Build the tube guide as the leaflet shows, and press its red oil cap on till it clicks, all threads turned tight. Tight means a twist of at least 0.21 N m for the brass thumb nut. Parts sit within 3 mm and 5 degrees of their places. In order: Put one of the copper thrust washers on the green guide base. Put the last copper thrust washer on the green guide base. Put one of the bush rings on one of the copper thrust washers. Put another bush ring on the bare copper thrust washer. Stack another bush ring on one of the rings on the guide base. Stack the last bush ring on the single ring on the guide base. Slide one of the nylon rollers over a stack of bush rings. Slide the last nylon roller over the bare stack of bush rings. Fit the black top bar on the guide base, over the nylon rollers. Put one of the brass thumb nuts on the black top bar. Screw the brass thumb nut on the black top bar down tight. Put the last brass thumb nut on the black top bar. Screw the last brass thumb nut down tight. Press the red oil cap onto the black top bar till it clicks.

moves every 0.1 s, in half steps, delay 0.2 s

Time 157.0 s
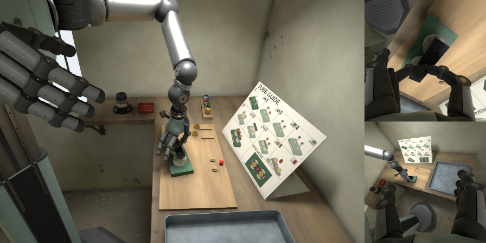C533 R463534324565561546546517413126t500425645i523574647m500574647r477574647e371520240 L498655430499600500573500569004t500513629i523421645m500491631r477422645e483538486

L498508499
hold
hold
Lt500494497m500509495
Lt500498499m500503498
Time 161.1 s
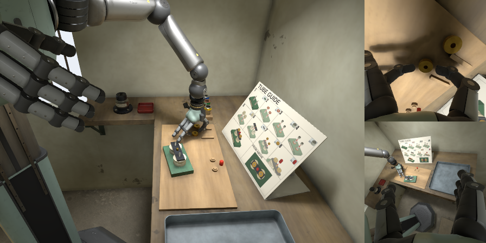C533 R463534324565561546546517413126t500425645i523574647m500574647r477574647e371520240 L518672475499600500586501551038t500529629i523397629m500473631r477398629e475540494

hold
hold
hold
Lt500498500m500502500
Lt500495500m500505500
Lt500495500
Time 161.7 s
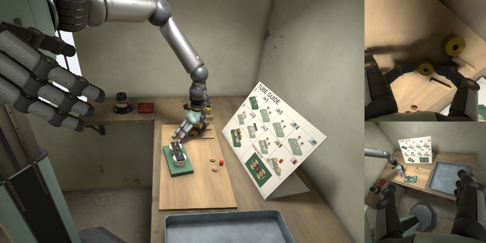C533 R463534324565561546546517413126t500425645i523574647m500574647r477574647e371520240 L518673475499600500586501551038t500529629i523397629m500473631r477398629e476541493

Lm500505500
Lt500497500m500505500
Lm500505500
Lt500497500m500505500
Lt500501500m500502499
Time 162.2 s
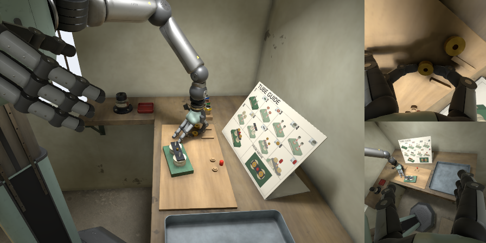C533 R463534324565561546546517413126t500425645i523574647m500574647r477574647e371520240 L518673475499600500586501551027t500524629i523397629m500480631r477398629e476541493

Lt500499498i500502501m500504497r500503503
Lt500497498i500505505m500507496r500506505
Li500506505m500507496
L496490498t500494498i500506505m500508497r500506505
L496478498i500506505r500506505
